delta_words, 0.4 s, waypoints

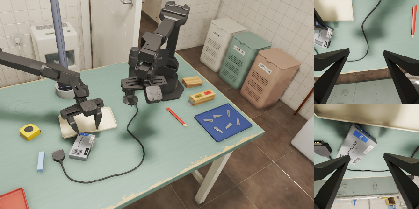R -159 729 619, 24 92 -31, 83 -2 56, 66. L 26 598 656, -1 100 3, 95 0 33, 66. Camera 799, 10 67 74, 99 -14 0

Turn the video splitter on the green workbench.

R left 10 down 8 away 3 tipnear 1 cw 16 tipright 1 L right 0 tipaway 0
